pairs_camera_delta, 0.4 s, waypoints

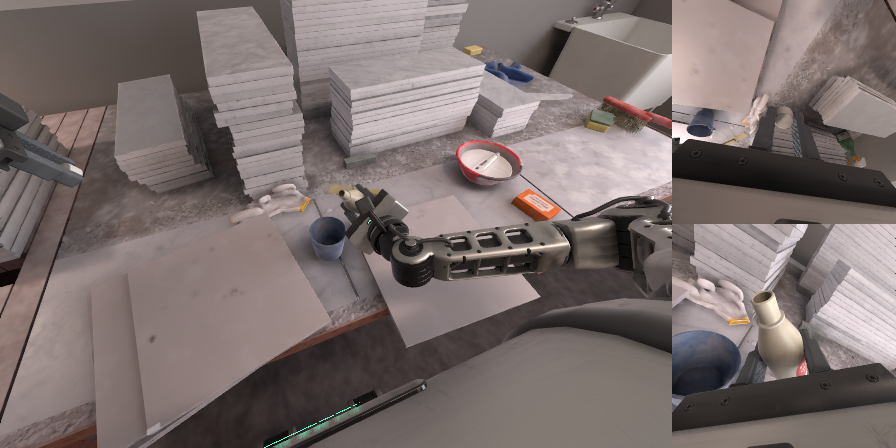R 39 -54 550, -37 -54 76, 62 -75 -23, 41. L -380 -75 358, 6 29 96, -65 -72 26, 21. Base. Head -21 52. Camera 1312, 0 -62 -78

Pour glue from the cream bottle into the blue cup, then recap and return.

R: position x=+1 y=+0 z=+1 rotation rx=+2.8 ry=+3.6 rz=-2.4 grip=-7 | L: position x=-1 y=+0 z=+0 grip=-21 | base forward=+0 left=+0 turn_left=+0.0
